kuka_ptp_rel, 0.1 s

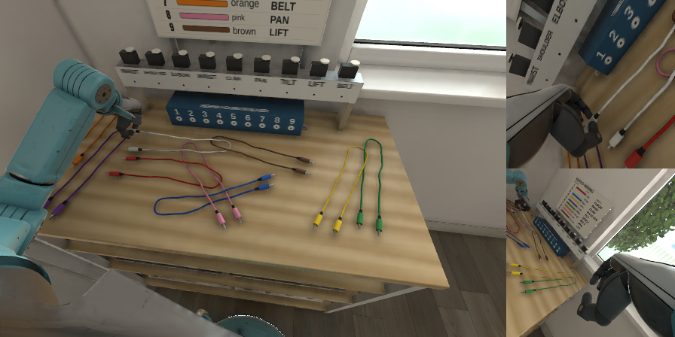R joints 40 54 21 129 90 -94 4, 437 -302 254, 23 22 -95, 76 57 31, 10, tips 18 29 107, 18 64 108, 6 43 74. L joints 19 47 13 113 26 -97 15, 465 512 36, -17 23 -96, -94 -34 9, 1, tips 18 -34 106, 19 -57 108, 6 -44 69. Torso joints 206. Base. Camera 181 28 451, 56 23 -79, 38 -92 0

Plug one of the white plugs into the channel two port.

L: PTP_REL {A1 0.08, A2 0.03, A3 -0.01, A4 0.02, A5 0.03, A6 -0.08, A7 0.00}
L: GRIP(0.0)
L: SET_middle({middle_x 0.0, middle_y 0.0, middle_z -0.9})
